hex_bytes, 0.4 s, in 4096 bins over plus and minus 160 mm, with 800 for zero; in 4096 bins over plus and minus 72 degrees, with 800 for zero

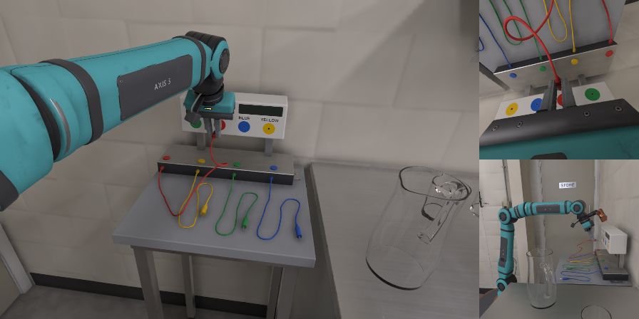R -57 306 674, 4 92 40, -99 -1 12, 11. Camera 1374, 2 50 87, 100 -3 0

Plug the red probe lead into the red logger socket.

7E07FA803800800800FED
